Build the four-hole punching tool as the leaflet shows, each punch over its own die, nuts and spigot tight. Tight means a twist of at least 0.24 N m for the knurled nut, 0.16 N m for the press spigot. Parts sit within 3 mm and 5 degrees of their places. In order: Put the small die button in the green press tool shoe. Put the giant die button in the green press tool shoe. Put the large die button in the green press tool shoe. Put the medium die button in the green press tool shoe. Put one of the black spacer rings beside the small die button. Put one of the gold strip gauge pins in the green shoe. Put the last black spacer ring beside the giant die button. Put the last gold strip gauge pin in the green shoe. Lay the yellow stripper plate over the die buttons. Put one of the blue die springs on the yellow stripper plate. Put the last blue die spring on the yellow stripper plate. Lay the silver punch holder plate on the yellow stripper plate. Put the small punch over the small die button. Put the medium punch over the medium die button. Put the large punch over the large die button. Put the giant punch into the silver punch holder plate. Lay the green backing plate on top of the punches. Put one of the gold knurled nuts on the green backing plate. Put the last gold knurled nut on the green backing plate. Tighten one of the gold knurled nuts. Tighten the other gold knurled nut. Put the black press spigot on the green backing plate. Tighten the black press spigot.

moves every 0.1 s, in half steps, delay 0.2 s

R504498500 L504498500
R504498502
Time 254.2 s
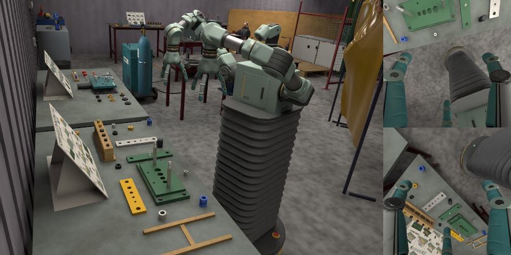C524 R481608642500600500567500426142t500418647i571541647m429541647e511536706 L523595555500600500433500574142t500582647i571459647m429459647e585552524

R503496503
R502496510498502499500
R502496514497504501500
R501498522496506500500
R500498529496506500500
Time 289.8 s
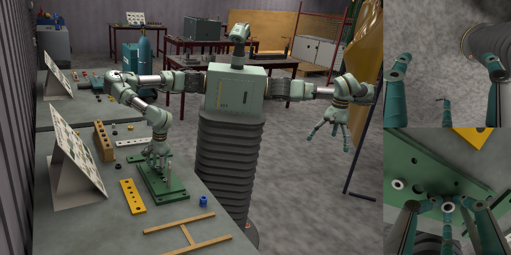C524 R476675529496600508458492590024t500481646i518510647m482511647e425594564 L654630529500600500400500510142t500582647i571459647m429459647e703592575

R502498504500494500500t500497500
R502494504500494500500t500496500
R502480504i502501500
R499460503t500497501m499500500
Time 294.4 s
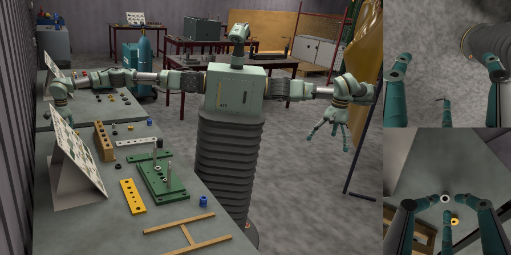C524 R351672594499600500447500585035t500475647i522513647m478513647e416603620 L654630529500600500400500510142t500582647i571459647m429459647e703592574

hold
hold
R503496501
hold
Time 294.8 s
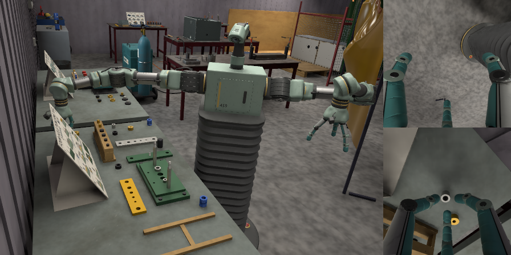C524 R351672594499600500447500585035t500475647i522513647m478513647e416603621 L654630529500600500400500510142t500582647i571459647m429459647e703592574

hold
R505504502t500498500i502501500m498501500
R510514502
R510526502t500498500
R510534502499498498500
R505534502
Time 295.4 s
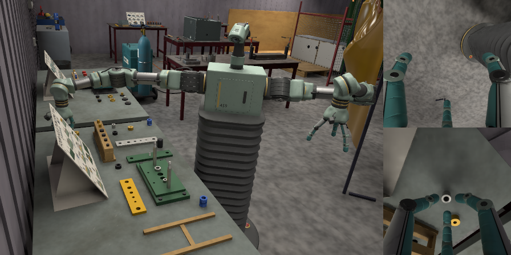C524 R352675594499600500447500585039t500473647i524514647m476514647e416604622 L654630529500600500400500510142t500582647i571459647m429459647e703592574

R503528503
R503514501
hold
hold
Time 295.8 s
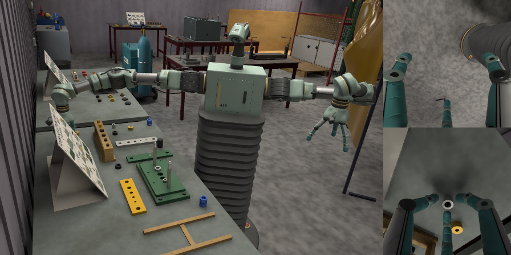C524 R353681594501600500447500585039t500473647i524514647m476514647e416604620 L654630529500600500400500510142t500582647i571459647m429459647e703592574

hold
Rt500505500i496498500m504497500
Ri495497500m505497500
Rt500506500m505497500
Rt500506500i495497500m505497500
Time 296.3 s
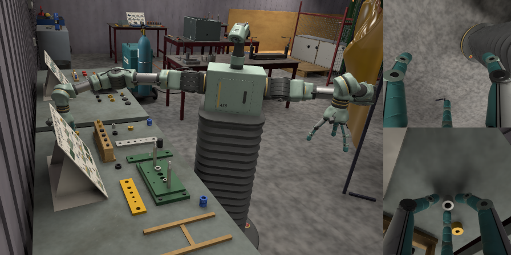C524 R353681594500600500447500585033t500476647i521512647m479512647e416604620 L654630529500600500400500510142t500582647i571459647m429459647e703592574

Rt500505500i495497500m505497500
Rt500505500i495497500m505497500
Rt500505500i495497500m505497500
Rt500502499i497498498m503498498
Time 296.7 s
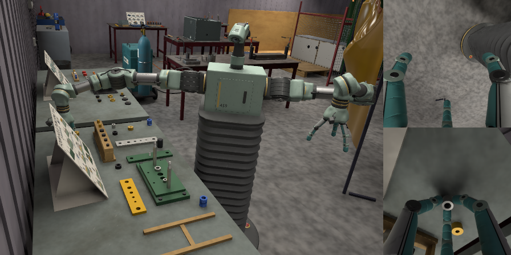C524 R353681594500600500447500585021t500482647i517510647m484509647e416604620 L654630529500600500400500510142t500582647i571459647m429459647e703592574

Rt500505497i492495495m508495495
Rt500509495i488493493m512493493
Rt500510495i487493493m514493493
hold
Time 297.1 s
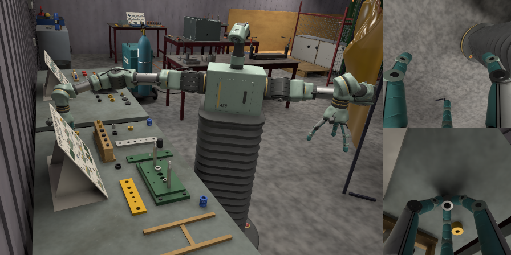C524 R353681594500600500447500585019t500483647i515509646m485508647e416604620 L654630529500600500400500510142t500582647i571459647m429459647e703592574

hold
R503480501
R504462500
R503432503e506496524
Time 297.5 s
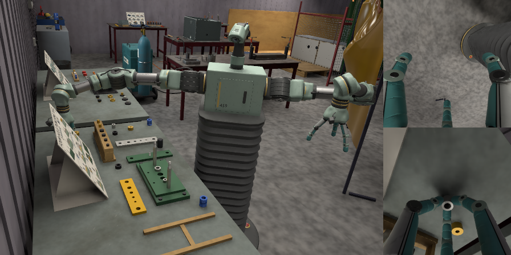C524 R353680594500600500447500585018t500484646i515509646m485508647e416604620 L654630529500600500400500510142t500582647i571459647m429459647e703592574

R511410504
R536406502
R568416501
R598438501
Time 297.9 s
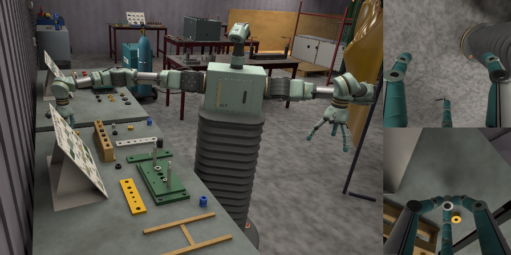C524 R355667594500600499447501585018t500484646i515509646m485508647e417603626 L654630529500600500400500510142t500582647i571459647m429459647e703592575

R618460497e534508594
R624478486e529516572
R622488470e524520551
R615492453
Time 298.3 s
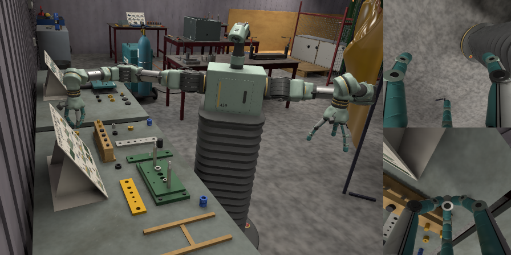C524 R373659593499600500447500585018t500484646i515509646m485508647e423604643 L654630529500600500400500510142t500582647i571459647m429459647e703592574

R609494440501500497500
R606492428
R602490419e484510463
R601488415
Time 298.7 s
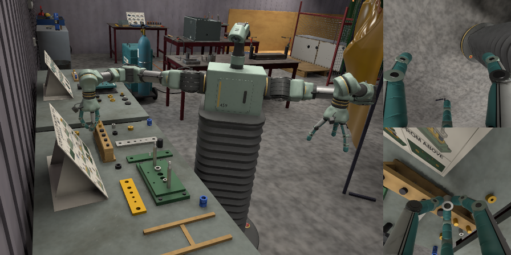C524 R393658583499600500447499585018t500484646i515509646m485508647e424605646 L654630529500600500400500510142t500582647i571459647m429459647e703592574

R598488414
R596488413
R591488409i488492494
R590490405
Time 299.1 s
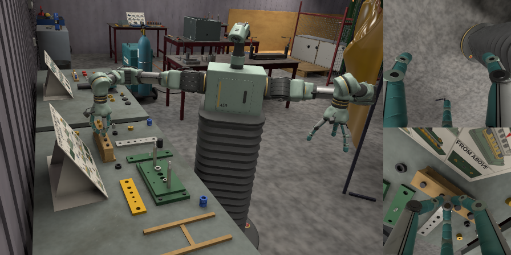C524 R410656567500600501447499585018t500484646i515509646m485508647e420606636 L654630529500600500400500510142t500582647i571459647m429459647e703592574

R588492406
R585494409
R579496416
R564506436
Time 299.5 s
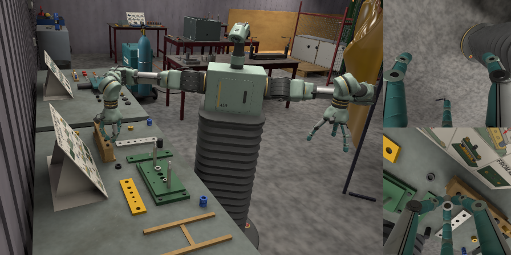C524 R426655550500600501447499585018t500483646i516509647m485508646e416601619 L654630529500600500400500510142t500582647i571459647m429459647e703592575

R543516462
R522516484
hold
hold
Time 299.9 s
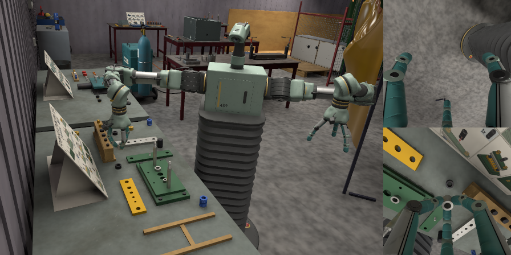C524 R435657541500600501447499585018t500483646i516509647m486508646e415598608 L654630529500600500400500510142t500582647i571459647m429459647e703592575

hold
R501498502
R501498502
B500502494
B500505482
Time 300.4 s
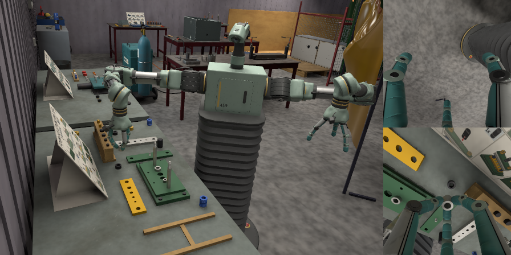C524 R435658541500600500447500585018t500483646i516509647m486508646e415598608 L654630529500600500400500510142t500582647i571459647m429459647e703592575

B499509468
B499512455
B499516443
B500518434
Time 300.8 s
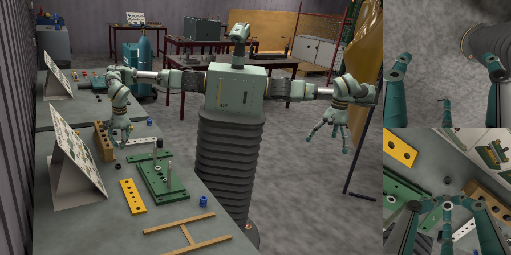C524 R433658549501600500453500588018t500483646i516509647m486508646e418598621 L650630523500600500401500516142t500582647i571459647m429459647e703592562

B500520429
B499520426
B499520427
B500518432
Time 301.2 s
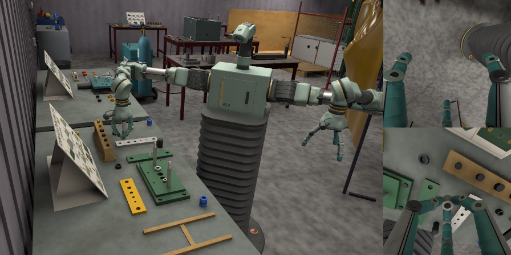C524 R431658575500600500471500596018t500483646i516509647m486508646e432598649 L639630506500600500407500535142t500582647i571459647m429459647e698592533

B500516440
B499514450
B499511462
B500507476
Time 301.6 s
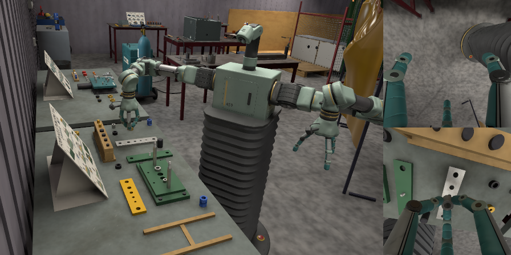C524 R434658600500600500490500599018t500483646i516509647m486508646e448598671 L625630492500600500415500553142t500582647i571459647m429459647e689592509

hold
hold
hold
hold
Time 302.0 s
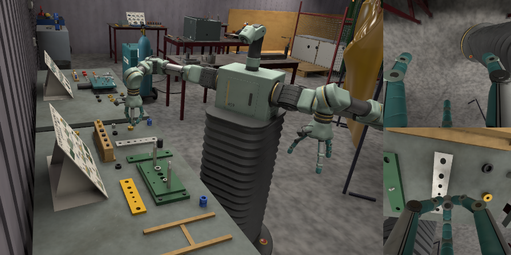C524 R437658607500600500496500600018t500483646i516509647m486508646e452598676 L621630488500600500418500558142t500582647i571459647m429459647e686592503

hold
hold
R505486494
R510476483
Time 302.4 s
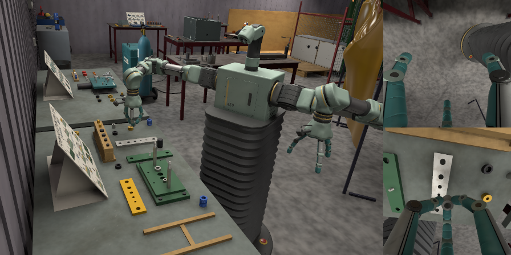C524 R436658607500600500496500600018t500483646i516509647m486508646e452598676 L620630488500600500418500558142t500582647i571459647m429459647e686592504

R523468452500498500500
R539468422499496502500
R553468400499494502500
R564468393499490502500i487491493m512493494
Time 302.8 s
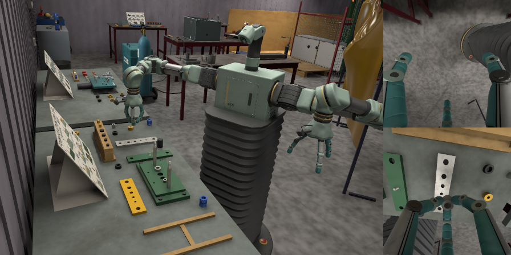C524 R438654602500600500495500600018t500483646i516509647m486508646e449596670 L620630488500600500418500558142t500582647i571459647m429459647e686592504

R567466388498486503500
R569466389499484504500
R563464390498482506500e476462376
R559462392498480506500e485458374
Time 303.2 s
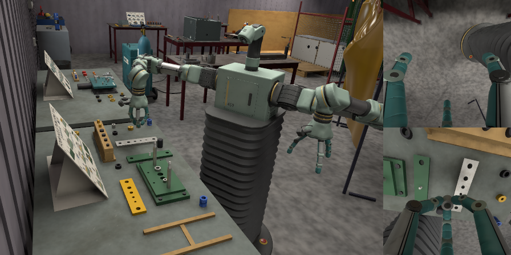C524 R449649582499600499489500599018t500483646i516509647m485508646e442591650 L620630488500600500418500558142t500582647i571459647m429459647e686592504

R558460391496480505500
R560462390498480503500
R560466387498480503500
R560470387498480506500
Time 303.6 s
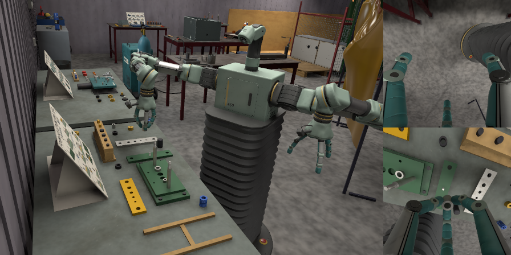C524 R459643562495600498477500597018t500483646i516509647m485508646e440583628 L621630488500600500418500558142t500582647i571459647m429459647e686592504

R557474388498480506500
R555478391498482506500
R556484392499484504500
R558496396498488503500
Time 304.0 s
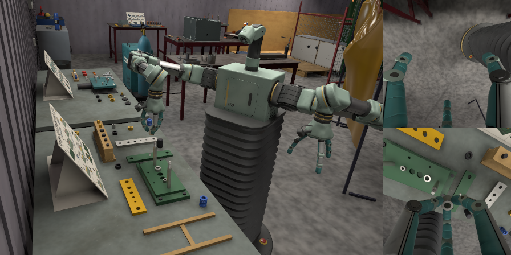C524 R470638542492600497465500594018t500483646i516509647m486508646e444578604 L621630488500600500418500558142t500582647i571459647m429459647e686592504

R551532413499492502500
R537570438
R516604469
R502618491
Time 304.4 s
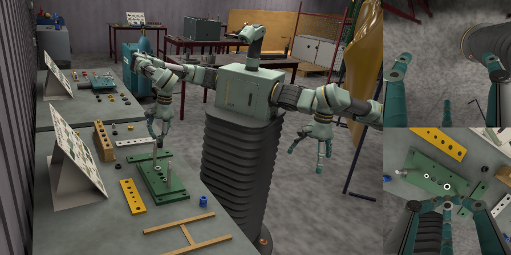C524 R479640524491600497459499591018t500483646i516509647m486508646e451580586 L621630488500600500418500558142t500582647i571459647m429459647e686592504

R496620505
R497610510
R501586508
R502558507
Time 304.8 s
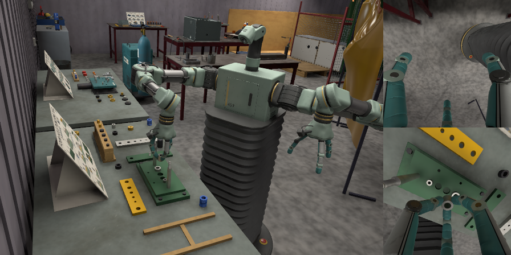C524 R480661521491600497459499591018t500483646i516509647m486508646e451594584 L621630488500600500418500558142t500582647i571459647m429459647e686592504

R502530504
hold
hold
hold
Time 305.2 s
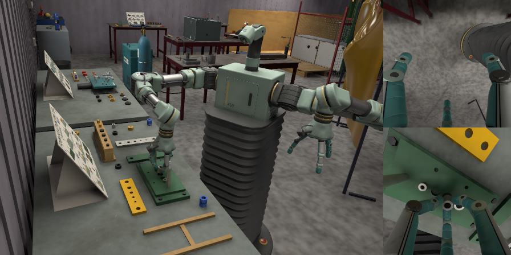C524 R481671522491599496458499591018t500483646i516509647m486508646e451599584 L621630488500600500418500558142t500582647i571459647m429459647e686592504

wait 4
R496498505
Rt501510496i487492493m511494495
hold
hold
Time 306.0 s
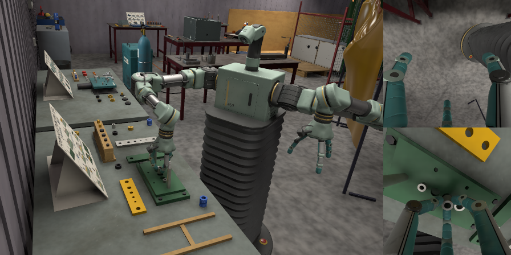C524 R480671522491599496458499591018t500483646i516509647m486508646e450599584 L621630488500600500418500558142t500582647i571459647m429459647e686592504

hold
R500498503498500503500
R500502503494500508500
R500506503493500510500
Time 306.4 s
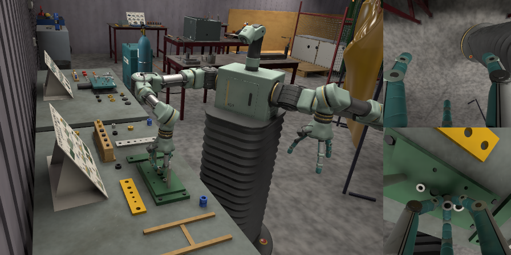C524 R480672522491599496458500591018t500484646i516509647m485508647e450599584 L621630488500600500418500558142t500582647i571459647m429459647e686592504

R502508501
R504506501
R506504502
R506502505
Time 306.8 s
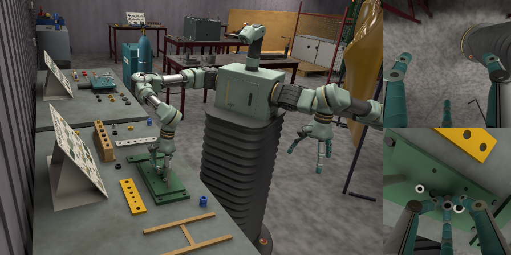C524 R480673522486599493458501591018t500484646i516509647m485508647e451599584 L621630488500600500418500558142t500582647i571459647m429459647e686592504

R505502506500500497500
R502500504502500494500
R498500503505500486500
R494500501508500483500
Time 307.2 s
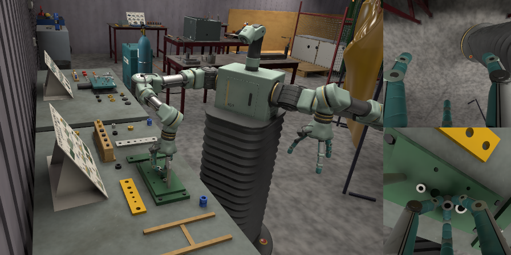C524 R481674522487599493458501591018t500484646i516509647m485508647e451600584 L621630488500600500418500558142t500582647i571459647m429459647e686592504

R491502498507500480500
R491504498506500485500
R493504500
R496504502
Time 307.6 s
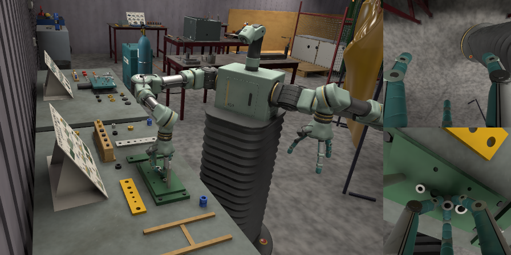C524 R480675522497600497459501591018t500483647i516509647m485508647e450602585 L621630488500600500418500558142t500582647i571459647m429459647e686592504

hold
hold
hold
R499498502500498500500t501508496i490493494m509496495
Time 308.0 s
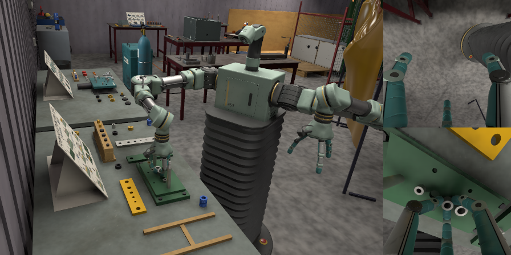C524 R480675522499600499459501591018t500483647i516509647m485508647e450603585 L621630488500600500418500558142t500582647i571459647m429459647e686592504

R499498502500496500500t500503498i496497498m504498498
R499498502500494500500t500499500i501500500m499500500
R500498503499494502500t500498500i502501500m498501500
R500498503499492502500t500497500i503502500m498502500
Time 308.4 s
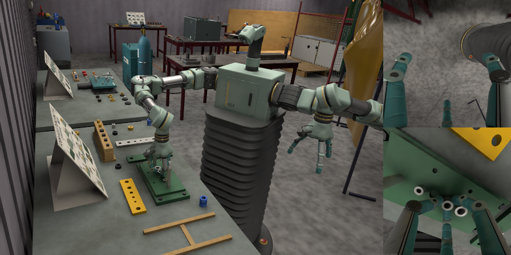C524 R480675521499600499457501590020t500482646i516509647m484508647e450602585 L621630488500600500418500558142t500582647i571459647m429459647e686592504

R500496503t500496500i504502500m497502500
R500482503500496500500t500496500m495504500
R500464503i502501500m496503500
R499434502m498502500
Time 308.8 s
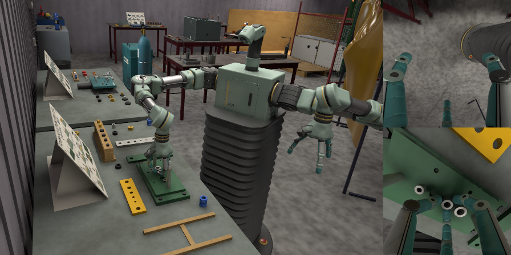C524 R480675521498600498454501589027t500479647i519511647m482510647e450602585 L621630488500600500418500558142t500582647i571459647m429459647e686592504

R497408500
R496386502m501500500
R497376508
R489380522
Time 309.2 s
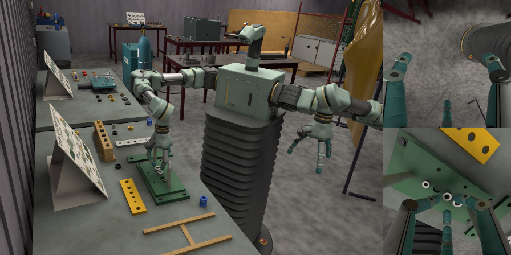C524 R479661521499600498453501588031t500477647i520512647m479512647e450593585 L621630488500600500418500558142t500582647i571459647m429459647e686592504

R478394539
R460430570500496500500
R445466596501494498500
R434496611501492498500
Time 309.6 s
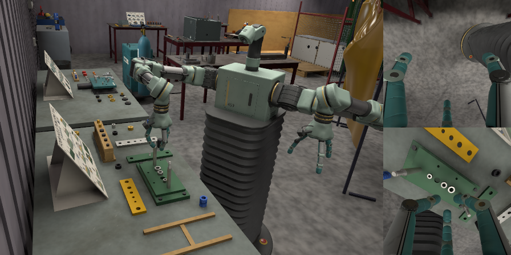C524 R476642527498600498453501588031t500477647i520512647m480512647e448581593 L621630488500600500418500558142t500582647i571459647m429459647e686592504

R431510611501492498500
R431516608500490500500
R429516607502490501500
R429516607502488501500
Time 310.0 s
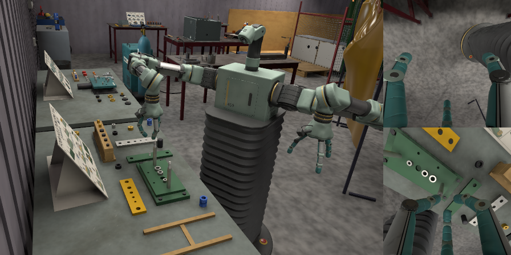C524 R464643546499600498448501586031t500477647i520512647m480512647e442582614 L621630488500600500418500558142t500582647i571459647m429459647e686592504

R430518610502488501500
R430518613501488498500
R429518614501488498500
R430520615500486500500
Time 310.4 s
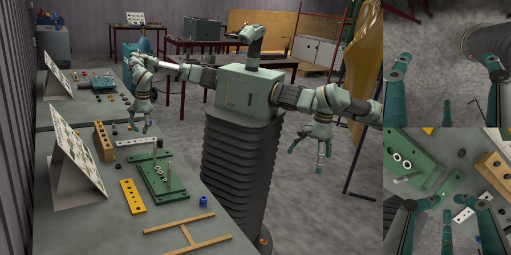C524 R453646563499600498443501582031t500477647i520512647m480512647e440584630 L621630488500600500418500558142t500582647i571459647m429459647e686592504

R433522615502486501500
R434518613502486501500
R436514612502486501500
R437514610502486501500
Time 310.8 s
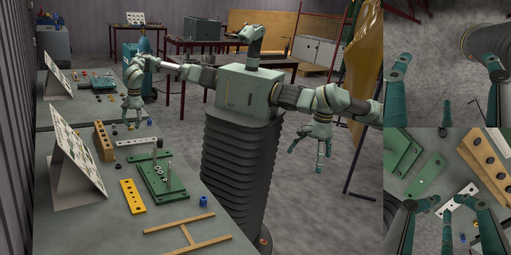C524 R439650585500600498435501576031t500477647i520512647m480512647e444591657 L621630488500600500418500558142t500582647i571459647m429459647e686592504

R440516610502486501500
R435520609503486500500
R431522608503488500500
R428518609502488501500
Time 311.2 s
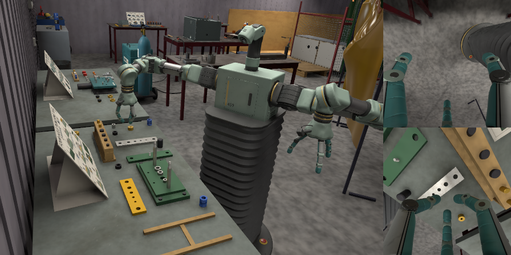C524 R428653605500600499429501570031t500477647i520512647m480512647e450597672 L621630488500600500418500558142t500582647i571459647m429459647e686592504

R426514607502488501500
R426514607502488501500
R428518609502490501500
R430524610500492500500e519514522
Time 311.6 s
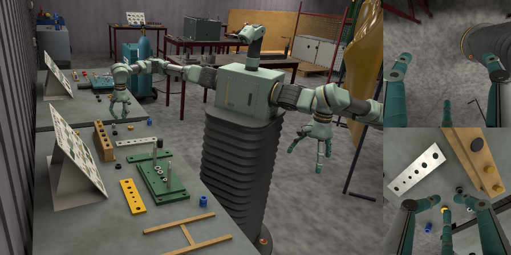C524 R414657624500600500424500565031t500477647i520512647m480512647e456600681 L620630488500600500418500558142t500582647i571459647m429459647e686592504

R435532609500494500500e516512519
R447552590502496501500e508512509
R462568567e502506501
R478566536502498501500e498508493
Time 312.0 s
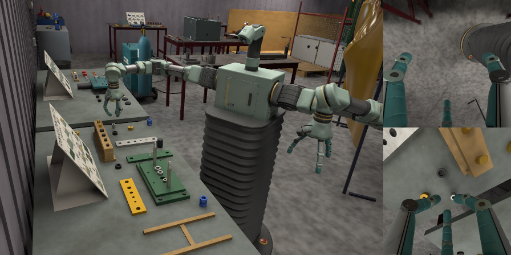C524 R402663643501600499422501562031t500477647i520512647m480512647e459602685 L620630488500600500418500558142t500582647i571459647m429459647e686592503

R492550514e496504495
R500526500
hold
hold
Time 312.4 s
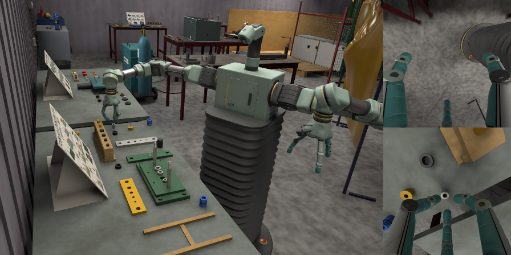C524 R399674647501600500421500561031t500477647i520512647m480512647e458603684 L620630488500600500418500558142t500582647i571459647m429459647e686592503

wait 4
R503496500
R506496499
hold
hold
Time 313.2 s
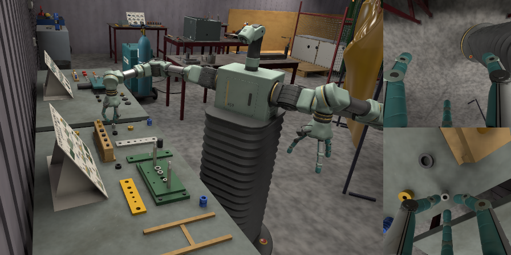C524 R399674647500600500421500561031t500477647i520512647m480512647e458603684 L620630488500600500418500558142t500582647i571459647m429459647e686592503

hold
R504504498t500497500i502501500m498501500
R507510498
R509520494i502501500
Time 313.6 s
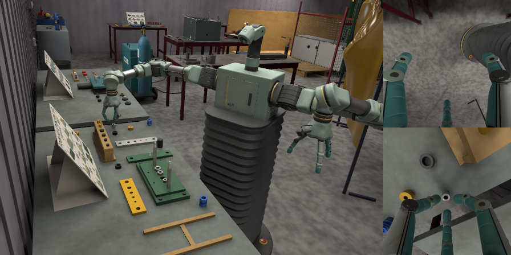C524 R400674647500600500421500561032t500476647i521512647m480512647e458604684 L620630488500600500418500558142t500582647i571459647m429459647e686592503

R509526494
R508526496
R506520499
hold
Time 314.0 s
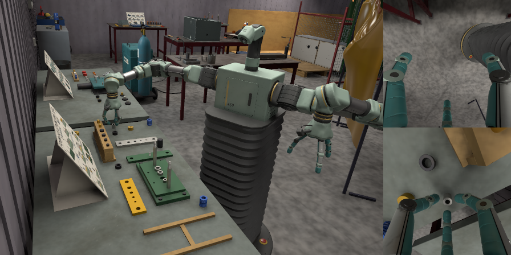C524 R401679646500600500421500561036t500474647i523513647m478513647e458604684 L620630488500600500418500558142t500582647i571459647m429459647e686592503

R502502501499502502500
hold
hold
hold
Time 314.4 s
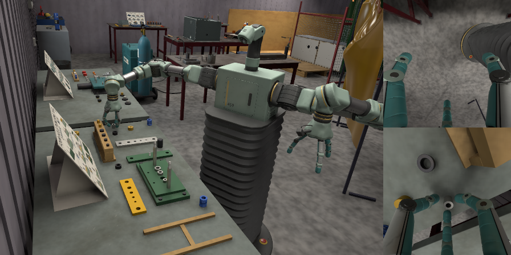C524 R401680646500600500421500562036t500474647i523513647m478513647e458604684 L620630488500600500418500558142t500582647i571459647m429459647e686592503

Rt500505500i495498500m504497500
hold
Rt500505500i495498500m505497500
Rt500505500i495497500m505497500
Rt500505500i495497500m505497500
